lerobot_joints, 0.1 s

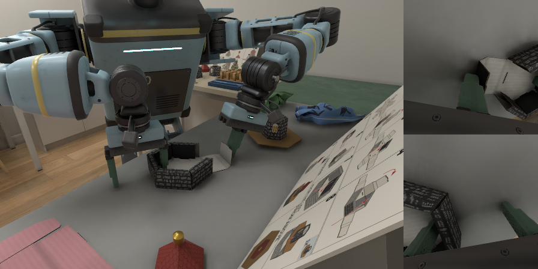R joints 119 33 -94 115 -95 87 -99, 443 -111 15, 0 -2 -100, 2 -100 2, 99. L joints 133 45 -112 120 95 -54 72, 441 121 21, 1 -35 -94, 1 -94 35, 0. Torso joints 316. Base. Camera 919 -150 337, -84 33 -44, 38 93 -1
{"right_j1.pos": 119.2, "right_j2.pos": 32.8, "right_j3.pos": -94.1, "right_j4.pos": 114.9, "right_j5.pos": -95.5, "right_j6.pos": 86.7, "right_j7.pos": -98.8, "right_grip.pos": 90, "left_j1.pos": 133.3, "left_j2.pos": 45.2, "left_j3.pos": -112.3, "left_j4.pos": 120.5, "left_j5.pos": 95.1, "left_j6.pos": -53.7, "left_j7.pos": 71.7, "left_grip.pos": 0, "t1.pos": 316.5, "forward.pos": 0.0, "left.pos": 0.0, "turn_left.pos": 0.0}

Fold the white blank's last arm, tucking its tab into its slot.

{"right_j1.pos": 118.9, "right_j2.pos": 31.7, "right_j3.pos": -95.1, "right_j4.pos": 114.1, "right_j5.pos": -96.1, "right_j6.pos": 87.3, "right_j7.pos": -98.0, "right_grip.pos": 91, "left_j1.pos": 136.1, "left_j2.pos": 41.0, "left_j3.pos": -114.4, "left_j4.pos": 119.8, "left_j5.pos": 94.4, "left_j6.pos": -56.8, "left_j7.pos": 75.5, "left_grip.pos": 0, "t1.pos": 316.0, "forward.pos": 0.0, "left.pos": -0.1, "turn_left.pos": 0.0}
